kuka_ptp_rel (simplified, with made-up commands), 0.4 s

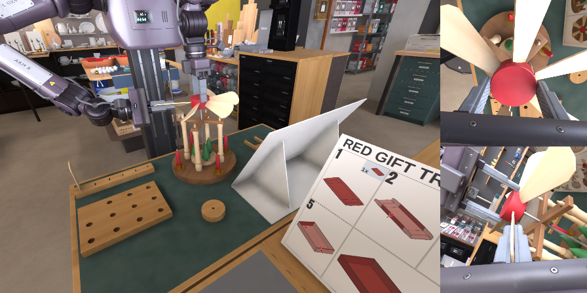R joints 42 67 -95 109 11 39 -79, 379 -67 257, 19 98 -5, 55 -15 -82, 2. L joints 105 17 -111 108 -71 9 81, 405 29 278, 0 2 -100, 99 -16 0, 63. Torso joints 886. Base. Camera 1029 -287 483, -73 46 -50, 54 84 -3

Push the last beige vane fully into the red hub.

R: PTP_REL {A1 0.07, A2 -0.19, A3 0.12, A4 -0.05, A5 -0.09, A6 -0.14, A7 0.10}
R: GRIP(0.3)
L: PTP_REL {A1 -0.01, A2 -0.05, A3 0.02, A4 0.00, A5 -0.02, A6 -0.01, A7 0.05}
L: GRIP(53.2)
